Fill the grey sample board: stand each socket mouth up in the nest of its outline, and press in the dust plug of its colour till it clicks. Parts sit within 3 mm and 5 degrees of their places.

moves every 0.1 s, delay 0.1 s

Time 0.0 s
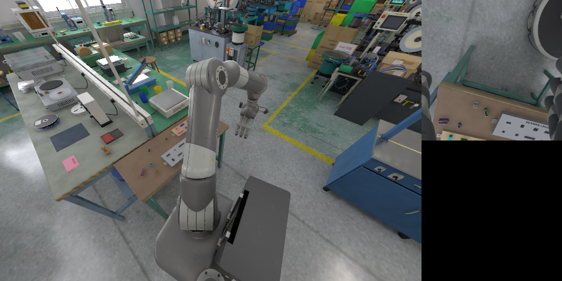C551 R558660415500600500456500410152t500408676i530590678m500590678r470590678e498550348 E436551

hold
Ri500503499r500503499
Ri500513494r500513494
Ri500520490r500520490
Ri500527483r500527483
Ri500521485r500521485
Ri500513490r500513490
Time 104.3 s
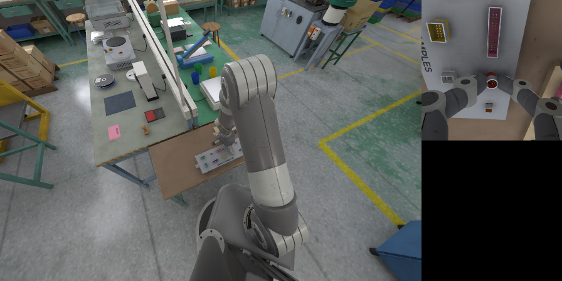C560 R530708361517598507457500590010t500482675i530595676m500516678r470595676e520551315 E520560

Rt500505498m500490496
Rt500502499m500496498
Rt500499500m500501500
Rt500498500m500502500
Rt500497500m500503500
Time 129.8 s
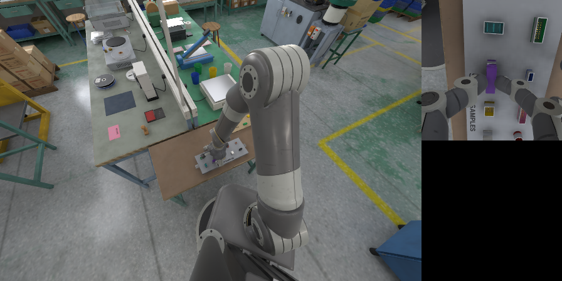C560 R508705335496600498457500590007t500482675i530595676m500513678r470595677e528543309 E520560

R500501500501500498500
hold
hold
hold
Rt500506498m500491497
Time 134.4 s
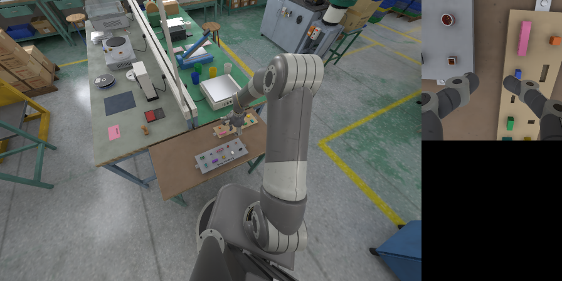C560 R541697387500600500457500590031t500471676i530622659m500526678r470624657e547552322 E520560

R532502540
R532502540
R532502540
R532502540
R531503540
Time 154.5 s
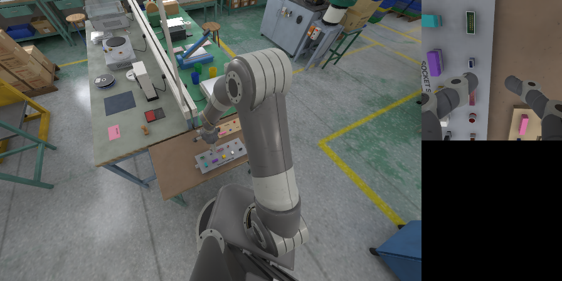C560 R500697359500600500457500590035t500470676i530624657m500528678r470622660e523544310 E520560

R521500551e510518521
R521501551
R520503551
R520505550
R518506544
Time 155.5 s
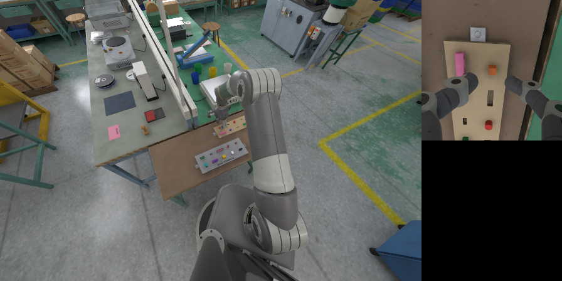C560 R518702402500600499457501590035t500470676i530624657m500528678r470622660e534566330 E520560

hold
hold
R499510501t500505500m500496500r500503497
R499520500m500495500
R500521500t500506500m500495500
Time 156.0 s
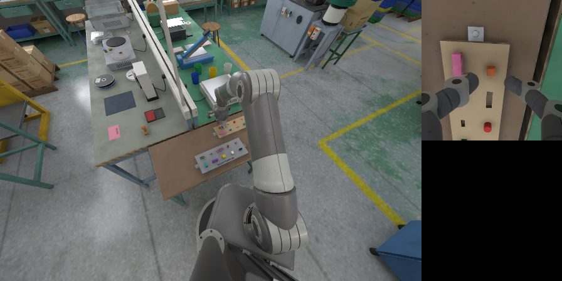C560 R517705402500600500457500590031t500472676i530624657m500526678r470622660e534568332 E520560

R500515500t500506500m500495500
R500508499t500505500m500495500
Rt500505500m500495500
Rt500505500m500495500
Rt500505500m500495500
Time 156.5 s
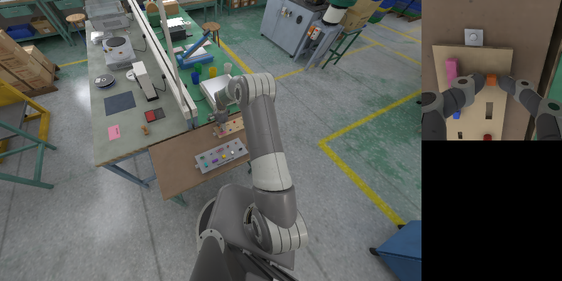C560 R517710402500600500457500590016t500479676i530624657m500518678r470621660e533572334 E520560

Rt500505500m500495500
Rt500505500m500495500
Rt500501499m500498499
Rt500504498i500499501m500494497r500502498
Rt500507497i500495505m500490495r500498502
Rt500508497i500491508m500489495r500494505
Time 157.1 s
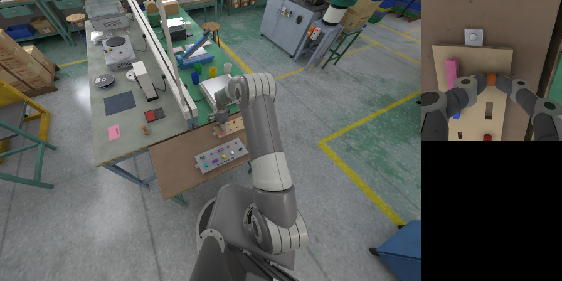C560 R517710402500600500457500590008t500482676i530624658m500514678r470620661e533572334 E520560

R500500500i500492507r500492506
R501493499i500492506m500490496r500492506
R503484497i500492506r500494504
R511480487r500495504
R520482475
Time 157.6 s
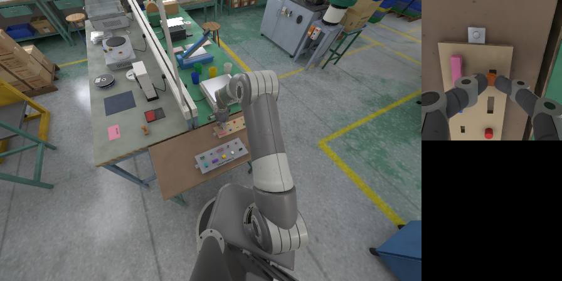C560 R519706401500600500457500590007t500483676i530609669m500513677r470610669e534569332 E520560

R528487466i500499500r500495503
R532491460r500498501
R534495458i500499500r500498501
R534497458i500495503r500497501
R530500463i500493504r500496502
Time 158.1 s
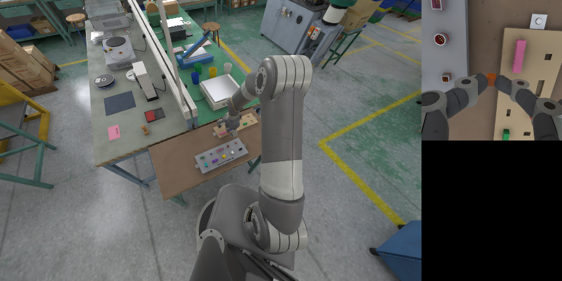C560 R535701381500600501457499590007t500483676i530607670m500513677r470605672e543553323 E520560

R525502469r500496502
R516506479i500496502r500495502
R509507489
R504505495i500497501r500496502
Ri500497501r500496501
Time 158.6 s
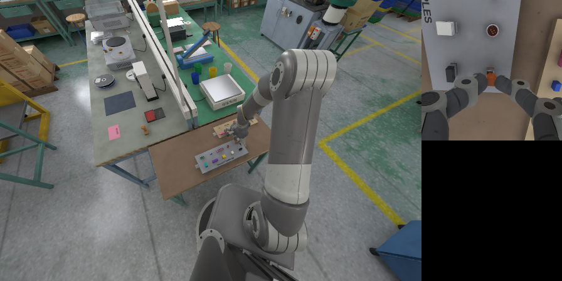C560 R545703368500600501457499590007t500483676i530600674m500513677r470598675e549548318 E520560

R500500500
Ri500497501
hold
hold
R500502500499501499500
R500504500498501499500
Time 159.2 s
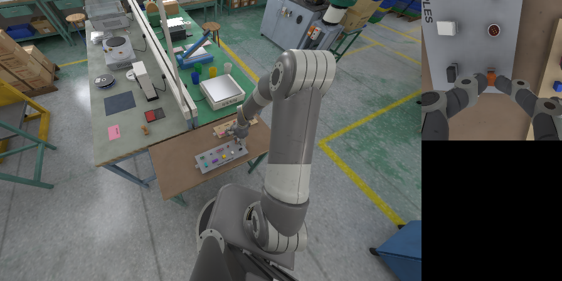C560 R545703368500600500457500590007t500483676i530595676m500513677r470594676e549548318 E520560

R500505501
R500506500
R500505499
hold
hold
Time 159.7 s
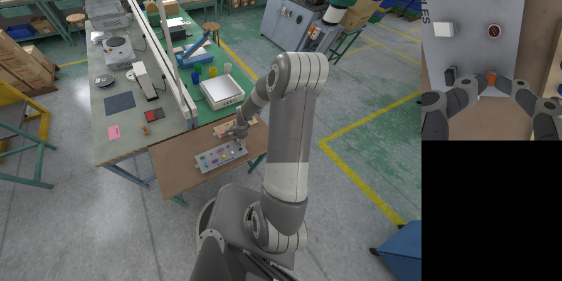C560 R545706368501600498457502590007t500483676i530595676m500513677r470594676e548551321 E520560

hold
R500500500
Rt500506498m500493498
Rt500502499m500497499
Rt500499500m500501500
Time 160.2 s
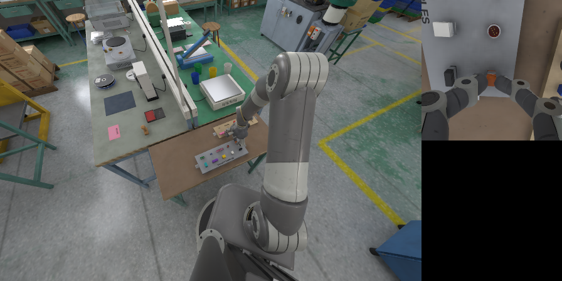C560 R545705368501600498457502590007t500483676i530595676m500514677r470594676e548551320 E520560

Rt500498500m500502500
Rt500496500m500503500
Rt500495500m500504500
Rt500492500i500514493m500509500r500513493
Ri500520489r500522488
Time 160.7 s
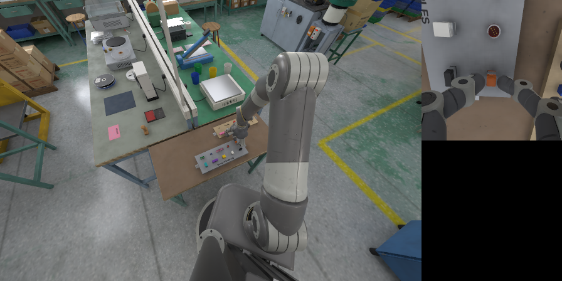C560 R545706368501600498457502590017t500478676i530595676m500518678r470594676e548551321 E520560

Ri500520488
Ri500515489m500503500r500513492
R500498500i500510492r500510492
R500490500501500500500i500507494r500508493
R499483502502500501500r500506495
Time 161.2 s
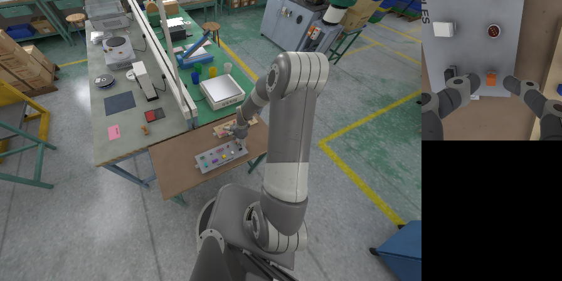C560 R545705368501600499457502590029t500473676i530621660m500525678r470620661e548550320 E520560

R495488511
R491498521
R493505516i500501499
R498505505
R501505498
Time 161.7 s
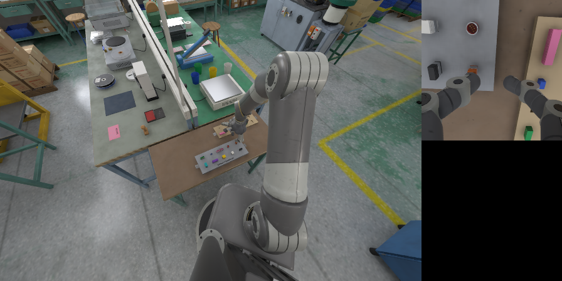C560 R542702374500600500457500590030t500473676i530624657m500526678r470625657e548550319 E520560

R501507499
R500510500
R500512500t500498501
R500512500t500497502
hold
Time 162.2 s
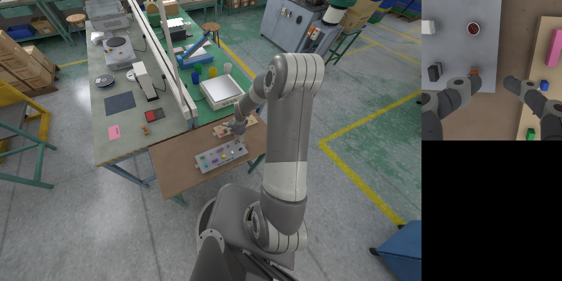C560 R542703375501600499458501591027t500475674i530625657m500526678r470624657e547552322 E520560

Rt500495503
hold
R500509500
R500501500t500494504
R500492501t500494504
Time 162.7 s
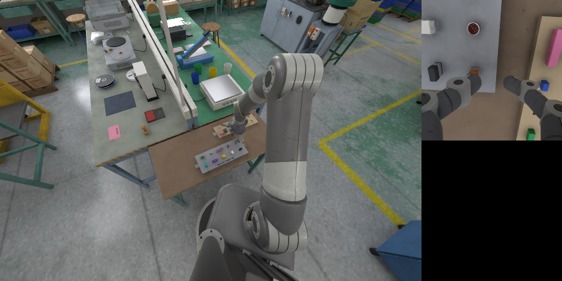C560 R542703375501600499457502590029t500474675i530625657m500526678r470624657e547552322 E520560

R501490506
R502492514t500501500
R503496525t500503498
R504498533
R504498540
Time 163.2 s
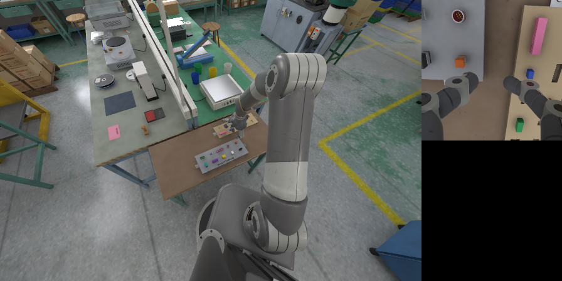C560 R543699383500600500457500590032t500471677i530625657m500526678r470624657e548551321 E520560

R505499544
R505501546
R505503545
R505503540
R504504533
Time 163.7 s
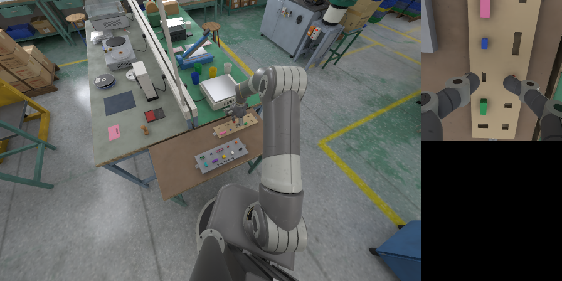C560 R546700407500600499457501590030t500472676i530625657m500526678r470624657e550565331 E520560

R502506523
R502507514
R501504506
hold
hold
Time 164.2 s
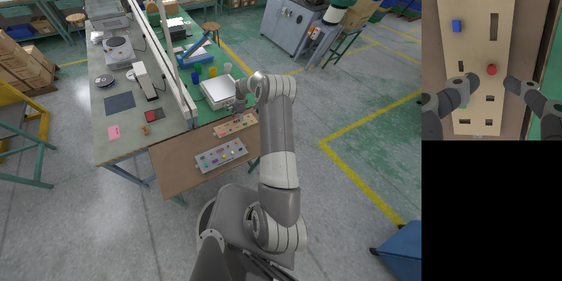C560 R547702416500600500457500590030t500472676i530625657m500526678r470624657e550575336 E520560

R499510500t500504500m500497500
R499520501t500505500m500496500
R500522500t500505500m500496500
R500515500t500505500m500496500
R500507500t500505500m500496500
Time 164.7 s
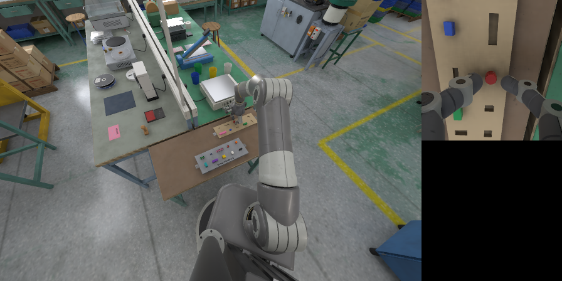C560 R546710416500600500457500590022t500476676i530625657m500522678r470624657e550579338 E520560

R500502500t500505500m500496500
Rt500505500m500496500
Rt500505500m500496500
Rt500501500m500499500
Rt500503499i500498502m500495498r500498502
Rt500506497i500493506m500491496r500493506
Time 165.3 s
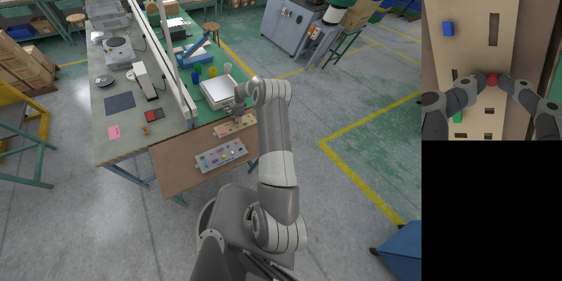C560 R546710416500600500457500590013t500481676i530625657m500518678r470624657e550580339 E520560

Rt500508497i500493506m500489496r500493506
R500500500t500507497i500492506r500492506
R500494500i500492506m500489496r500492506
R499486498i500492506r500492506
R497481487i500492505r500492505
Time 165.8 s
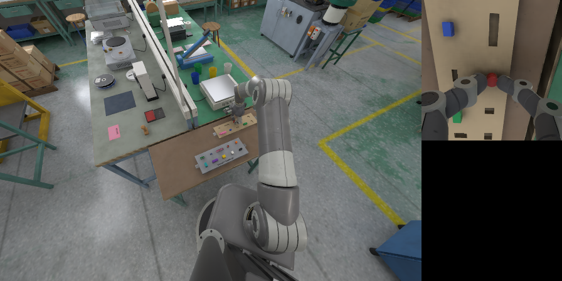C560 R546710416500600500457500590011t500482676i530616664m500516677r470616664e550579338 E520560

R493482475i500492505r500492505
R490485466i500492505r500492505
R488489459i500492505r500492505
R487492456
R487495455
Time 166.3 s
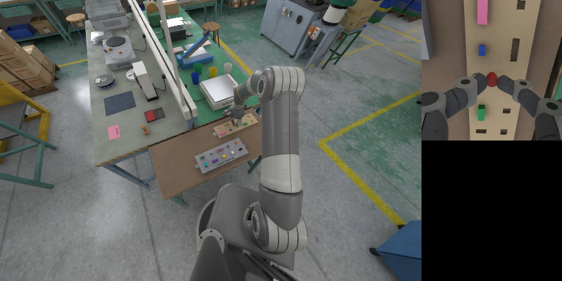C560 R542701401500600501458499591011t500482675i530603673m500516677r470602673e548563330 E520560

R486497455499499500500
R487498455
R487499455
R487501456
R489502461
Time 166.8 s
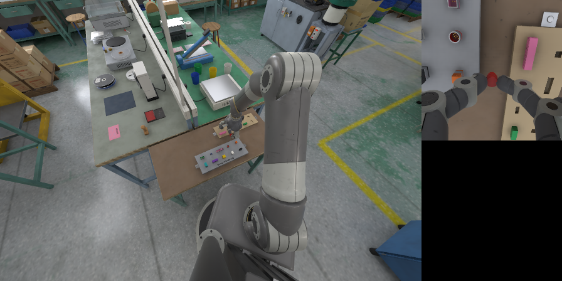C560 R535699377500600501457499590011t500482675i530599675m500516677r470599675e544550320 E520560

R491504468
R494506479
R497507489
R499505496
hold
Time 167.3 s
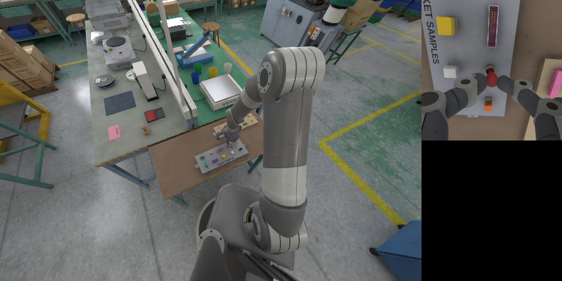C560 R531701362500600501457499590011t500482675i530599675m500516677r470599675e541546316 E520560

hold
hold
R500501500
R500503499
R500506499
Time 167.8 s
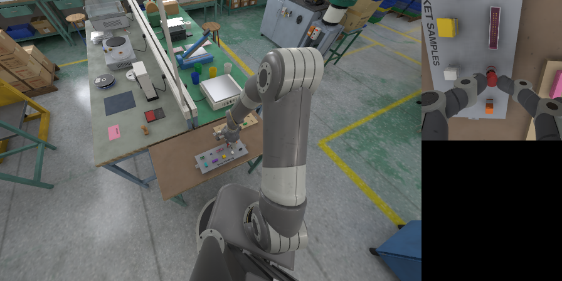C560 R531703361500600500457500590011t500482675i530599675m500516677r470599675e541546316 E520560

R500507500
R500504500
hold
hold
hold
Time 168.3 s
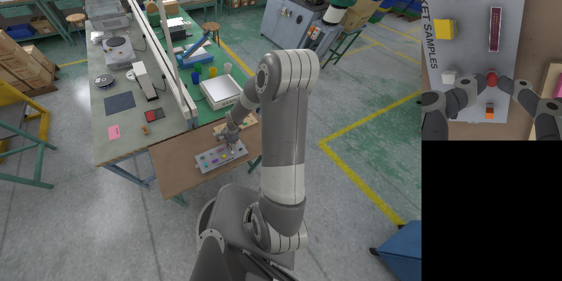C560 R530705361500600500457500590011t500482675i530599675m500516677r470599675e541548317 E520560

hold
Rt500505498i500499500m500492497
Rt500502499i500499500m500497499
Rt500499500i500501500m500501500
Rt500498500i500501500m500502500
Rt500497500m500503500
Rt500496500m500504500
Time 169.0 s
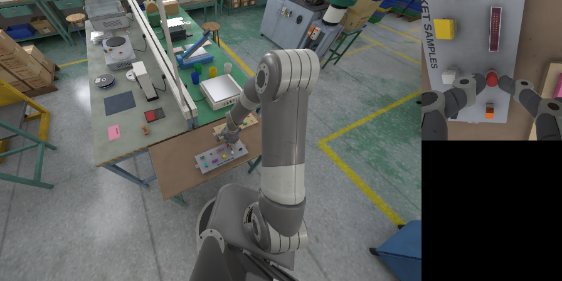C560 R531705361500600500457500590015t500480676i530600675m500519678r470599675e541548317 E520560

Rt500495500i500512493m500504500r500512492
Ri500514491m500503500r500519488
Rt500497500i500512492m500502500r500519487
Ri500513490r500513490
R500499500i500514489
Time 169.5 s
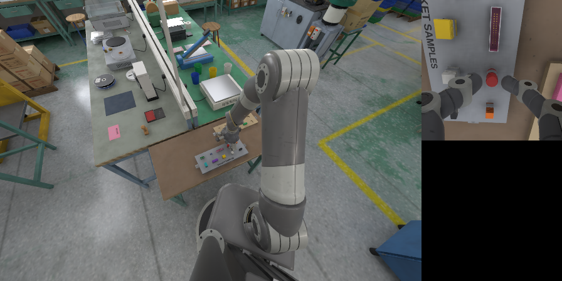C560 R531705361500600500457500590025t500475676i530610669m500523678r470618663e541548317 E520560

R500490500r500505496
R500483502i500505496r500505496
R495488511i500503497r500505496
R490499520
R492505516
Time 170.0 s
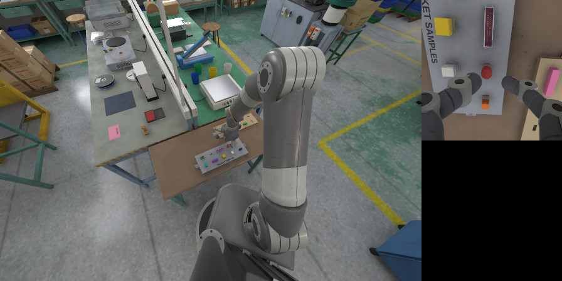C560 R529700365500600500457499590026t500474676i530623658m500523678r470623658e541545316 E520560

R498505505
R501505499
R501507499
R500510500
R500512500t500498501
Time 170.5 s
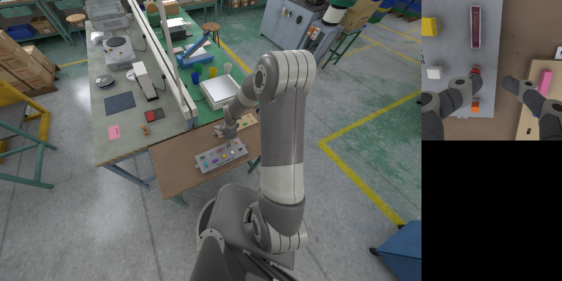C560 R528702367500600500457500590024t500476675i530625657m500523678r470624657e539548318 E520560

R500512500t500497502
R500511500t500496503
Rt500495503
Rt500494504
R500510500
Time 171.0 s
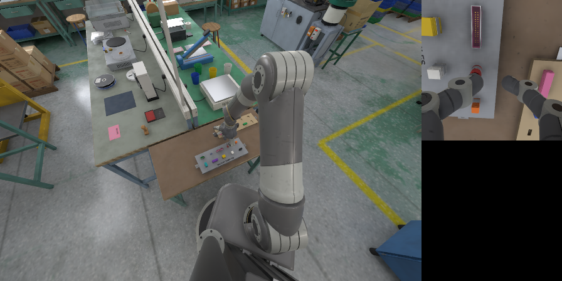C560 R528703368501600499457502590024t500477674i530625657m500523678r470624657e539549319 E520560

R500501500t500494504
R500493501t500493504
R499491507e498495495
R497493515t500499500
R494497527t500503498
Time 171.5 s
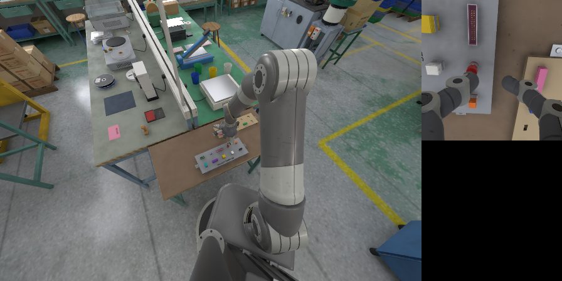C560 R528700368500600500457500590030t500470678i530625657m500523678r470624657e539547317 E520560

R493500536
R493502538
R493504534t500501499
R495506525
R497506516
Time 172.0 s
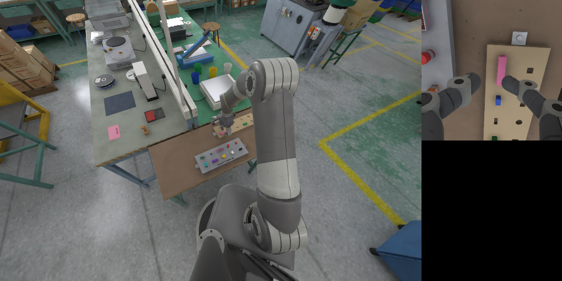C560 R524700386500600499457501590027t500474676i530625657m500523678r470624657e537556324 E520560

R499504507
hold
hold
hold
R500511500t500504500m500496500
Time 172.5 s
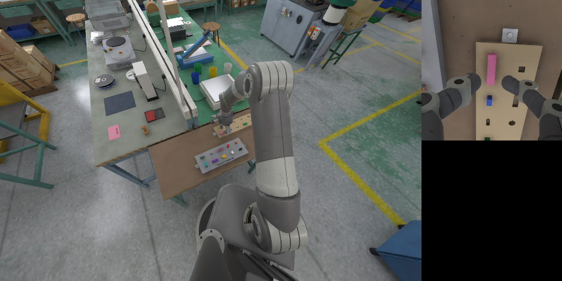C560 R523702390500600500457500590026t500474676i530625657m500523678r470624657e537559326 E520560

R500520500
R500521499t500504500m500496500
R500515500t500504500m500496500
R500508499t500504500m500496500
Rt500504500m500496500
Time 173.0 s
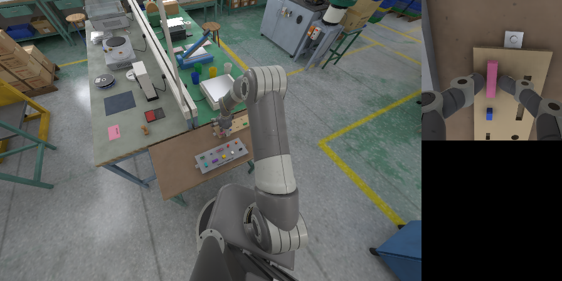C560 R523710390500600500457500590016t500479675i530625657m500518678r470624657e536564330 E520560

Rt500504500m500496500
Rt500504500m500496500
Rt500504500m500499500
Rt500502499i500499501m500497498r500499500
Rt500504498i500494505m500492497r500496503
Rt500506497i500493506m500488495r500493506
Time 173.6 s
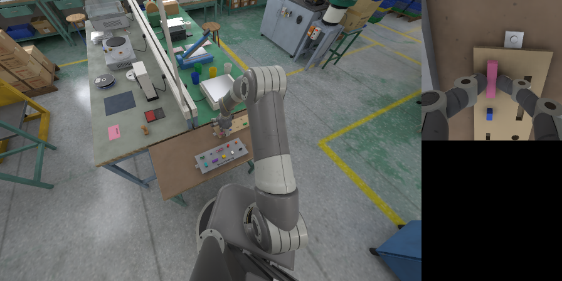C560 R523710390500600500457500590010t500482676i530625657m500515678r470624658e536564330 E520560

R500500500i500492506r500492506
R500494500t500507498i500492506r500492506
R500486498i500492506m500490496r500492506
R498481488i500492505r500492505
R495481475500501501500i500492505r500492505
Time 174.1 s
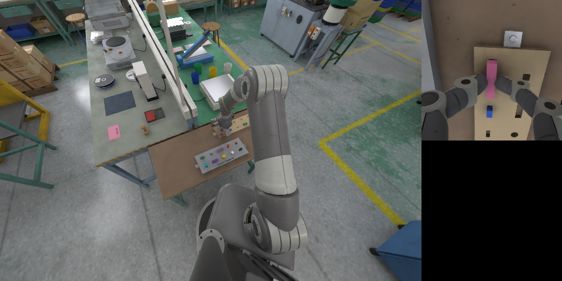C560 R523708390500600500457500590008t500483675i530613666m500514677r470613666e536562328 E520560

R493485464499501501500i500492505r500492505
R492490457499500501500i500492505r500492505
R491495455499499501500i500492504r500492504
R491497455498500501500i500494503r500493503
R493500460498500502500i500495502r500494503
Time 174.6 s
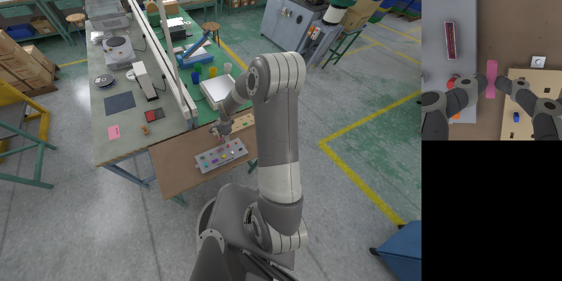C560 R519701370498600500457499590008t500483676i530601674m500514677r470600674e536549318 E520560

R494502467
R496505478
R498506488
R499504495
R500502498
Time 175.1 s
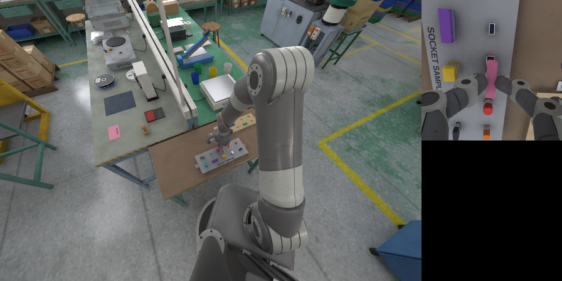C560 R516702355496600499457500590008t500483676i530596676m500514677r470595677e535545314 E520560

hold
hold
R500502500499500500500
R500504500
R500505501
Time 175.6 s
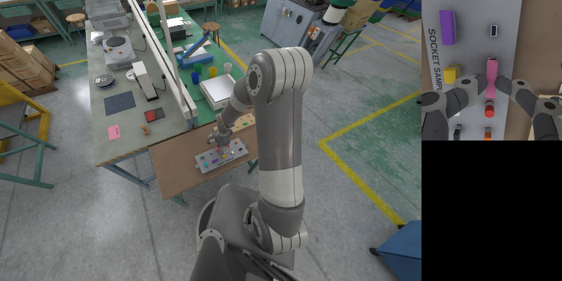C560 R516703355496600498457500590008t500483676i530596676m500514677r470595677e535546315 E520560

R501504501
R500503500501500498500
R499503499502500496500
hold
hold
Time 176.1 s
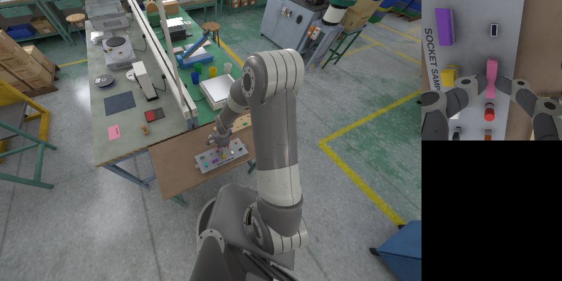C560 R516705355499600499457501590008t500483676i530596676m500514677r470595677e531547315 E520560

hold
R500500500
hold
Rt500504498i500499500m500494498
Rt500501500i500499500m500499500
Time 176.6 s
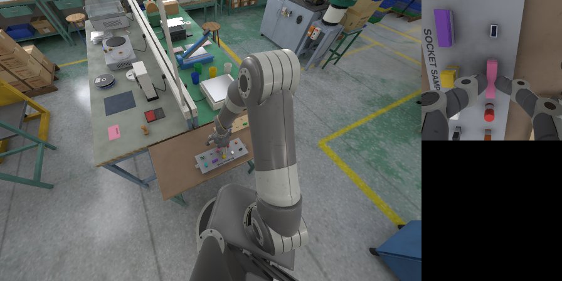C560 R516705355500600499457501590008t500483676i530596676m500514677r470595677e530547315 E520560

Rt500499500i500501500m500501500
Rt500497500i500501500m500502500
Rt500496500m500503500
Rt500495500i500505498m500505500r500506497
Ri500516491m500505500r500517491
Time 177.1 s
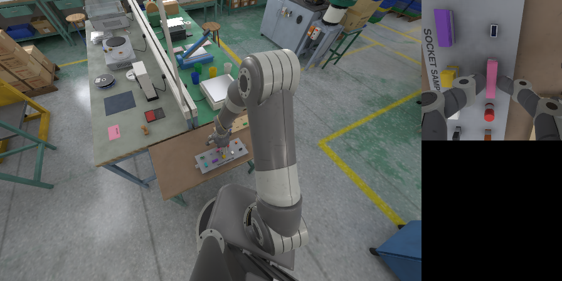C560 R516705355500600499457501590014t500479676i530596676m500517678r470595677e530547315 E520560

Ri500519489m500504500r500520488
Ri500516489r500519487
Rt500499500i500513490r500513490
R500496500i500509492r500509493
R500488500501500500500i500506495r500505495
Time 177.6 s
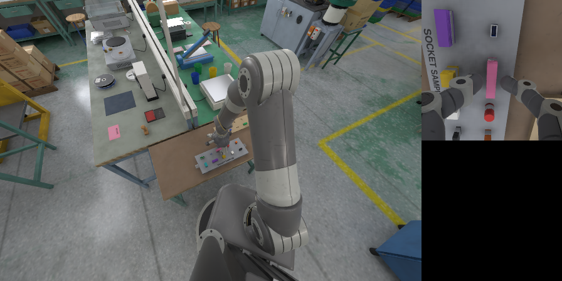C560 R516705355500600499457501590022t500476676i530620661m500522678r470620661e530547315 E520560

R498484504i500503497r500503497
R493491513i500502499
R491500518
R495505511
R499505502
